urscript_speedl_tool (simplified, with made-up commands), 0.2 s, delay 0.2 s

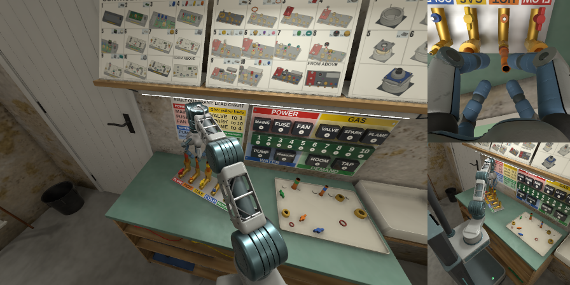R -84 557 611, 0 100 0, -25 0 97, 42, tips 0 -31 158, 30 0 158, 0 30 158, -30 0 158. Base. Camera 735, 0 61 79, 100 0 0

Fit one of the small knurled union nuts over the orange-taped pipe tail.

speedl(in_tool([-0.168, -0.168, -0.006, 0.01, 0.01, -0.15]), a=5)
rq_move(186)
set_thumb([0.000, 0.000, 0.000])
set_index([0.000, 0.000, 0.000])
set_middle([0.000, 0.000, 0.000])
set_ring([0.000, 0.000, 0.000])
set_base([0.000, 0.000, 0.00])
